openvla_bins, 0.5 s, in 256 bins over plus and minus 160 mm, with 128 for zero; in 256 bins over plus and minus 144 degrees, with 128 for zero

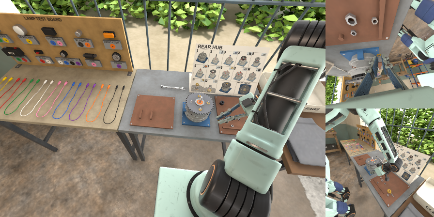R 310 56 740, -71 47 53, 13 82 -56, 14. Base. Camera 710, 0 -57 -82

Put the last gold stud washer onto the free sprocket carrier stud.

96 64 63 128 101 89 24 128 128 128
